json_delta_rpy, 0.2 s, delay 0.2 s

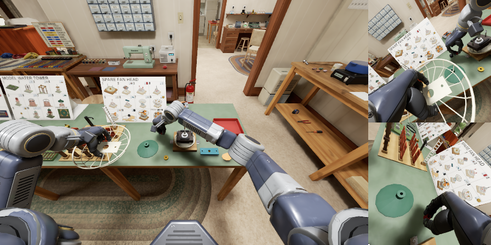R 564 125 80, 4 -4 -100, 63 78 0, 5, tips 15 35 124, 24 55 125, 7 56 125, -10 42 56, -22 42 51. L 382 310 194, 0 -6 -100, -100 0 0, 33, tips 15 -14 124, 16 -79 125, 6 -45 63, -10 -42 56, -22 -42 51. Base. Head 0 45. Camera 106 -6 609, 71 0 -70, 0 -100 0

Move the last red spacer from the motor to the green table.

{"right": {"position": {"x": -0.1, "y": 0.2, "z": -19.2}, "grip": 0.00, "thumb": {"thumb_x": 0.0, "thumb_y": -1.5, "thumb_z": 0.5}, "index": {"index_x": 0.5, "index_y": 1.6, "index_z": -0.1}}, "left": {"position": {"x": -0.1, "y": 0.3, "z": -0.1}, "grip": 0.19}}
